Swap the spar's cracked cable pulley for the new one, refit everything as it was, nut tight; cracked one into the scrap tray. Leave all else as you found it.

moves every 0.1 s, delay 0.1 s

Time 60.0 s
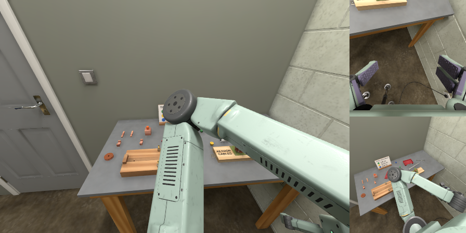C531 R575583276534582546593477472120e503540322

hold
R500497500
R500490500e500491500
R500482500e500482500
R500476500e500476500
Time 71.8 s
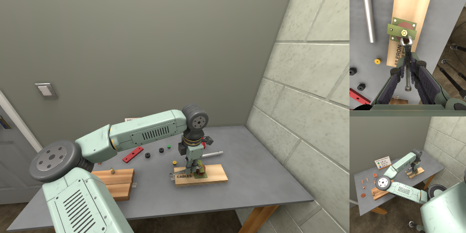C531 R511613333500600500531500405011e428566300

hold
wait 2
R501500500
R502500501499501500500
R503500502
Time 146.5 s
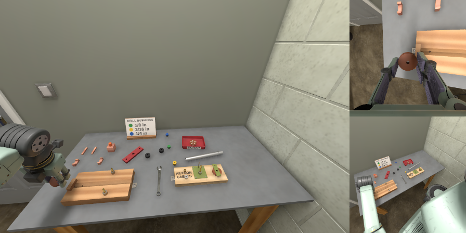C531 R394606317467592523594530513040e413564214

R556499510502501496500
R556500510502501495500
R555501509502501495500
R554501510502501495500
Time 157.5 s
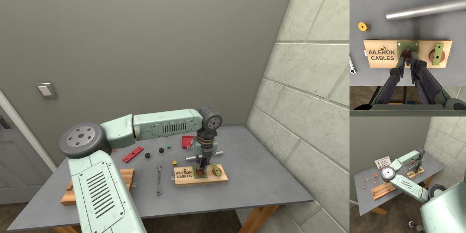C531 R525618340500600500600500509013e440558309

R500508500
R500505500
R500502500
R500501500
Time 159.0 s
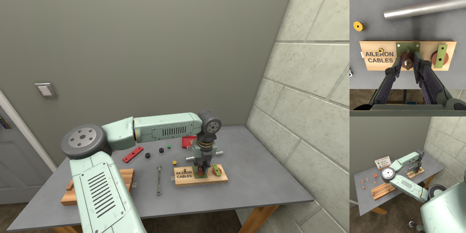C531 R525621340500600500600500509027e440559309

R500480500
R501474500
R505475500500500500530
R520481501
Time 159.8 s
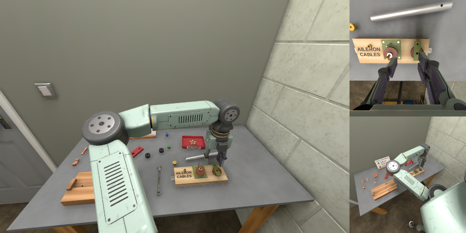C531 R542612341500600500600500509056e455553317

R513528501e510515511
R504519500
hold
hold
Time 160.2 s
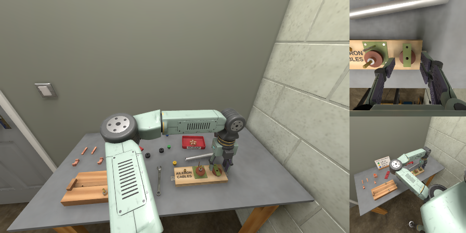C531 R545620341500600500600500509057e457557320

hold
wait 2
R499507500
R499513501
R499515501
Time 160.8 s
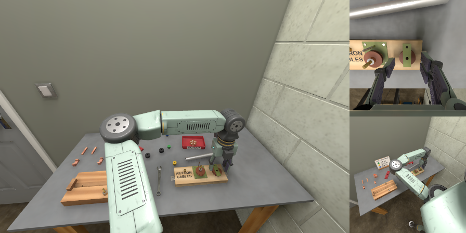C531 R545622341500600500600500509057e457559320

R500511500
R500507499
R500503500
R500501500
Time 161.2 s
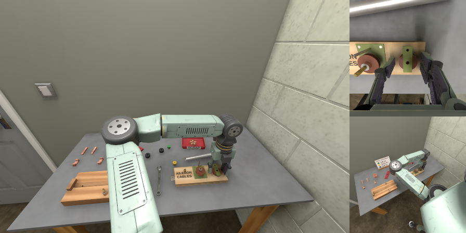C531 R545626342500600500600500509057e457560321

hold
R500500500500500500479
hold
hold
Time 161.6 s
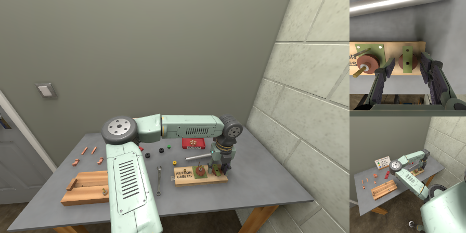C531 R545626342500600500600500509053e457560321

hold
hold
hold
hold
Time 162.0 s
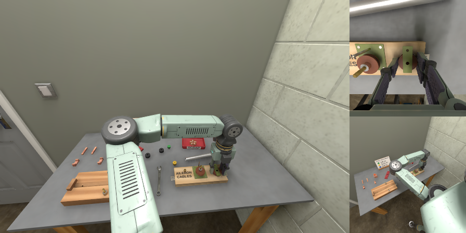C531 R545626342500600500600500509040e457560321

R500500500500500500495
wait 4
R500489500
R499476500
R493463500
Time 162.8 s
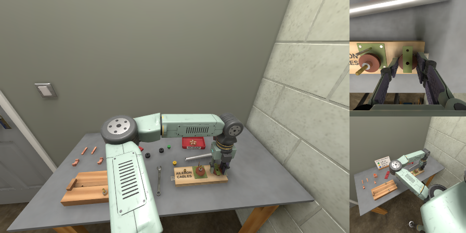C531 R545622342500600500600500509040e457558320

R484458499
R468467497
R457482496
R459499497
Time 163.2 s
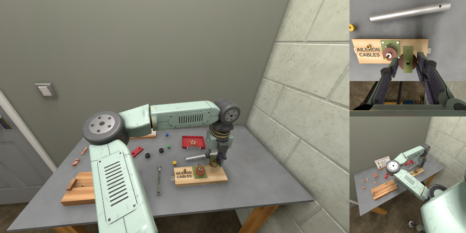C531 R533609341501600501600499509040e447552312

R469508498e475510485
R484508499
hold
hold
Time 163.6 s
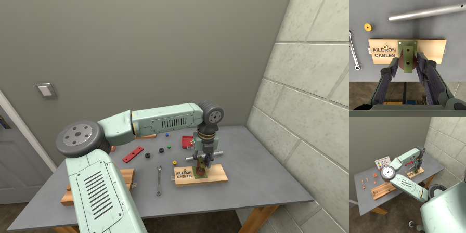C531 R525611340500600500600500509040e440555308

hold
R500503500
R500505500
R500506500
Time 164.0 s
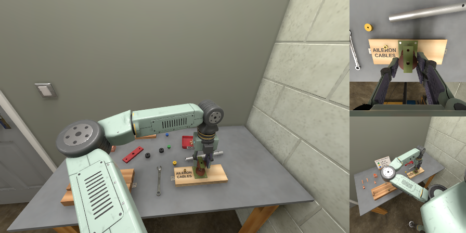C531 R525612340500600500600500509040e440555308

R500506500
R500506500
R500506500
R500506500
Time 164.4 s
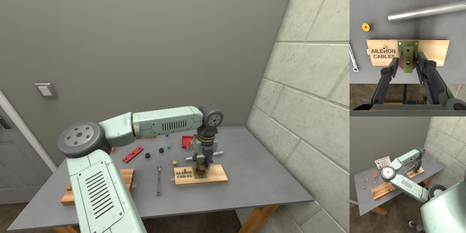C531 R525614340500600500600500509040e440557308

R500505500
R500505500
R500505500
R500505500
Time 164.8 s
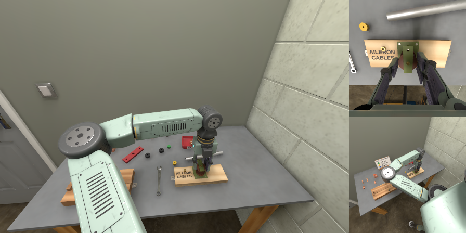C531 R525617340500600500600500509040e440558308

R500504500
R500503500
R500502500
hold
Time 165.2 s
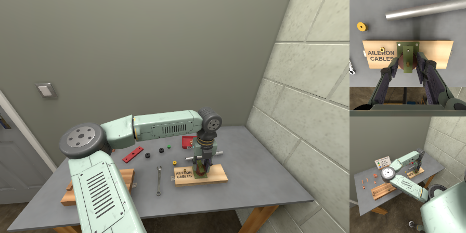C531 R525618340500600500600500509040e440558309

hold
R500501500500500500517
hold
hold
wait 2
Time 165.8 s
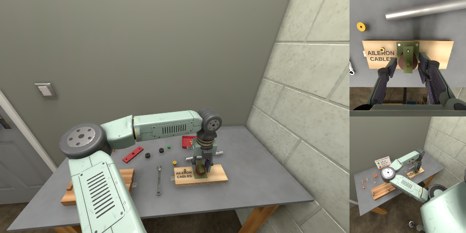C531 R525618340500600500600500509056e440558309

hold
hold
hold
R500492500
R500484500500499500500
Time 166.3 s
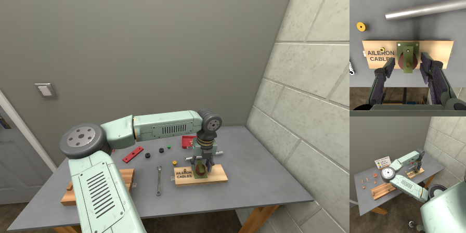C531 R525617340500600500600500509057e440558308

R498479500500496500500
R493479501500491500463
R479485504500481500500
R467494505499471500500
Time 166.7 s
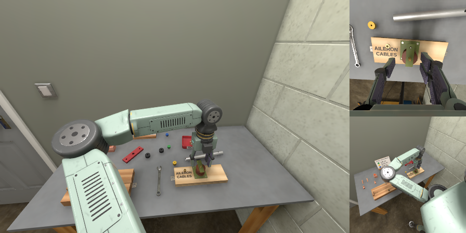C531 R521609340500600500597500523051e438553305

R464511506499465500500
R472525505500466500500
R483530503500470501500e489506491
R493525501500477501500
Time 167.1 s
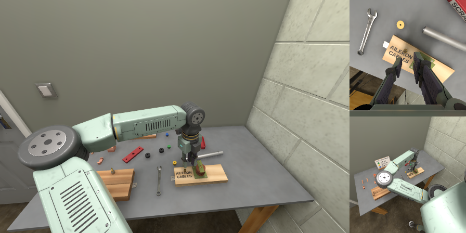C531 R509617342500600500575500566020e431553297

R498515500500488500500
hold
hold
hold
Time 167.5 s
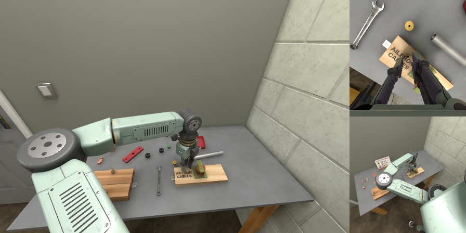C531 R509621342500600500568500573020e430554297

R501506500
R501511500
R500512500
R500510500
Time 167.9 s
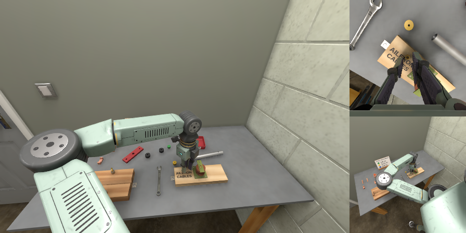C531 R509624342500600500568500573020e430555298

R500506500
R500503500
hold
R500501500
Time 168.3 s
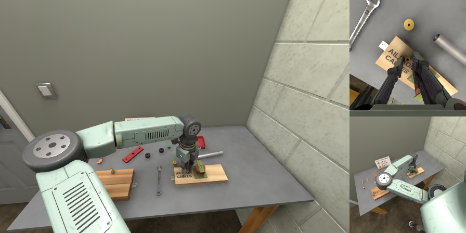C531 R509626342500600500568500573020e430556298

R500500500500500500480
R500500500
hold
hold
hold
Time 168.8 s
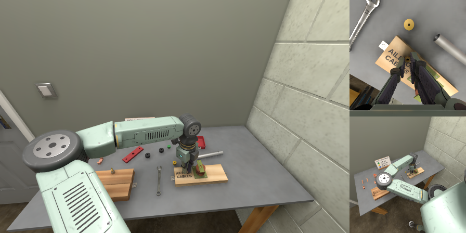C531 R509626342500600500568500573010e430556298

hold
hold
hold
hold
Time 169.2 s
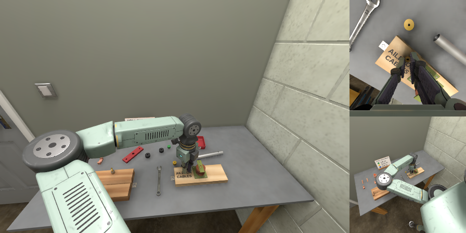C531 R509626342500600500568500573010e430556298

hold
R500490500500498500500
R501479500500494500500
R505466499500484500500e504490499
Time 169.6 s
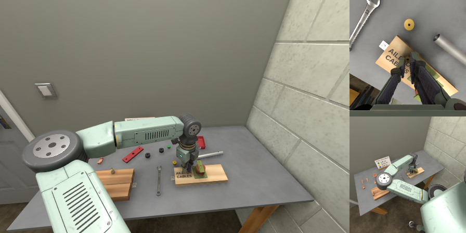C531 R509623342500600500567500575010e431554297

R512460498500474500500e508491504
R527466496500468500500e518493516
R540480494500467501500e526495525
R539497494500472500500e527496524
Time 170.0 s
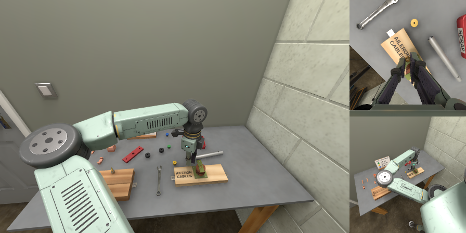C531 R517609341500600500535500594010e437551303

R528507495500479500500
R514507497500488499500
hold
hold
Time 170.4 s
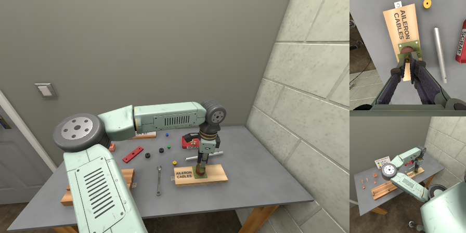C531 R526611340500600500510500600010e442549307

hold
R500502500
R500504500
R500506500
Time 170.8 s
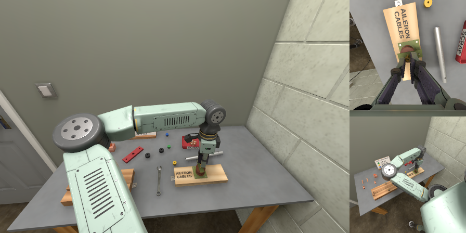C531 R526611340500600500510500600010e442550307

R500505500
R500504500
R500504500
hold
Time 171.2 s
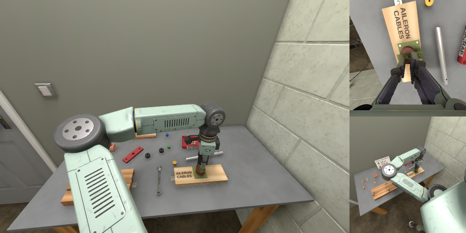C531 R526613340500600500510500599010e442550307

R500502500
hold
hold
R500502499499521500500
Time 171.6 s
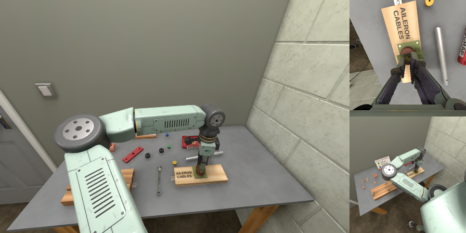C531 R526614340500600500510500599010e442551307

R500502499499542500500
R499502498500553500500
R499502499500552500500e496522506
R498502499500553500500
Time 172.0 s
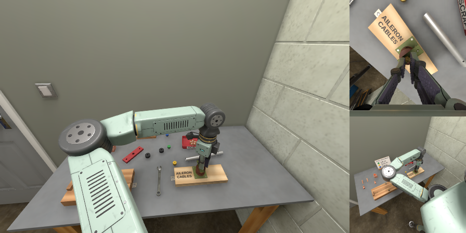C531 R526614339500600500569500573010e441557309

R498502499499553500500
R498502500500553500500
R498502500500553500500
R498502501500553500500e499519504
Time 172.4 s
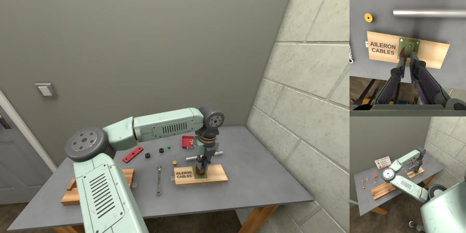C531 R525614339500600500600500506010e440564311

R498502501500553500500e499509501
R499502502500553500500e499500499
R499502502500553500500
R499502503500554500500e499499499
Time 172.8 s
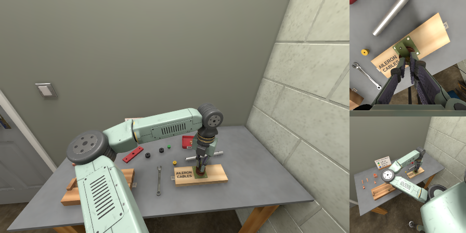C531 R524614339500600500577500436010e440566311

R499501503499554500500e500496499
R500502503500553500500
R501502503500554500500e501508503
R501502503500552500500e501497500
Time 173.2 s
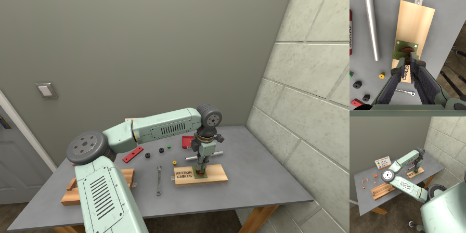C531 R524614340500600500512500401010e440567311

R501502503500553500500
R502502502500553499500
R502502502500553500500e501500501
R503502502500554500500e501495500
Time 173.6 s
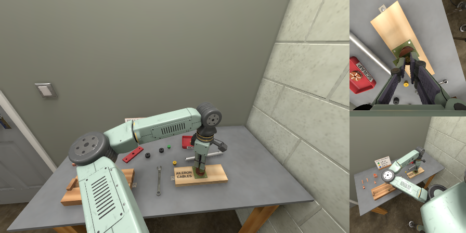C531 R524614341500600500441500419010e440567311

R503502502500554500500
R503502501499553500500e502501502
R503502501499553500500e502497501
R503502500500552500500
